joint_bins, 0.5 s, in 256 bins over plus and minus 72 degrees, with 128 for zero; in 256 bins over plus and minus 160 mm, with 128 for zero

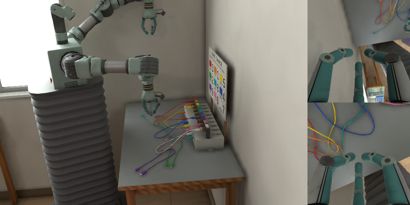R joints 92 36 -117 114 99 -77 -82, 440 -167 129, 4 0 -100, -99 -10 -4, 16, tips 0 -17 145, 14 8 144, -13 7 145. L joints 129 11 -132 44 -84 122 -110, 600 177 527, 0 0 -100, 0 -100 0, 30, tips 0 23 147, 20 -11 147, -20 -11 147. Torso joints 444. Camera -118 -1737 902, 32 86 -39, 93 -37 -7

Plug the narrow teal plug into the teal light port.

116 95 135 108 130 120 77 42 128 127 129 130 129 129 126 129 130 128 128 128 128 128 128 128 55 128 128 128 128 128 128 128 128 128 128
